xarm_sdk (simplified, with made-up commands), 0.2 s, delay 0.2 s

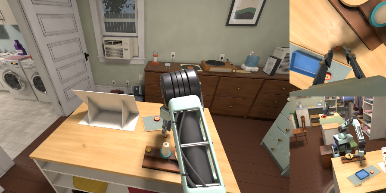R 612 -34 63, 0 0 -100, -74 67 0, 43. Base. Camera 10 131 684, 85 -4 -52, -4 -100 0
arm.set_servo_cartesian([612.4, -33.6, 62.6, 180.0, -0.1, -132.0])
arm.set_gripper_position(265)
base.move(0.0, 0.0, 0.0)

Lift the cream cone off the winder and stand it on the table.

arm.set_servo_cartesian([553.9, -19.9, 145.8, 179.7, -0.2, -120.7])
arm.set_gripper_position(344)
base.move(-0.1, -0.2, 0.0)
